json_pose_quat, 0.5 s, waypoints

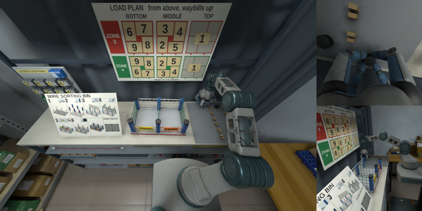R 619 -191 886, 0 0 -100, 51 86 0, 29, tips 0 -23 157, 24 0 156, 0 25 157, -24 0 157. Base. Camera 18 165 1553, 65 2 -76, 2 -100 0
{"arm": {"position": [0.619, -0.191, 0.886], "rotation": [0.002, -0.264, -0.965, 0.001], "gripper": 0.029, "thumb": [0.000, -0.023, 0.157], "index": [0.024, 0.000, 0.156], "middle": [0.000, 0.025, 0.157], "ring": [-0.024, 0.000, 0.157]}, "base": [0.000, 0.000, 0.000]}

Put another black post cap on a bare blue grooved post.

{"arm": {"position": [0.571, -0.180, 0.949], "rotation": [0.001, -0.264, -0.965, 0.001], "gripper": 0.013, "thumb": [0.000, -0.012, 0.152], "index": [0.008, 0.000, 0.149], "middle": [0.000, 0.008, 0.149], "ring": [-0.008, 0.000, 0.149]}}
